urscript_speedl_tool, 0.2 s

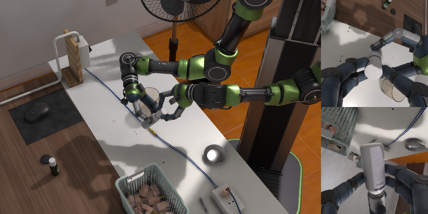R 11 1369 1094, 58 50 -64, 51 39 77, 26, tips 0 -22 144, 12 21 146, -12 22 146. L 51 1327 1093, -59 80 -1, -54 -39 74, 16, tips 0 18 144, 12 -17 146, -12 -14 146. Camera 1593, 2 77 64, 100 -3 0

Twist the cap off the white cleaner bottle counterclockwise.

speedl(in_tool([0.000, 0.000, 0.000, 0.00, 0.00, 0.00]), a=5) # right
rq_move(233) # right
set_thumb([0.000, 0.000, 0.000]) # right
set_index([0.000, 0.000, 0.000]) # right
set_middle([0.000, 0.000, 0.000]) # right
speedl(in_tool([-0.001, 0.005, -0.002, -0.03, 0.00, -0.91]), a=5) # left
rq_move(253) # left
set_thumb([0.000, 0.000, 0.000]) # left
set_index([0.000, 0.000, 0.000]) # left
set_middle([0.000, 0.000, 0.000]) # left
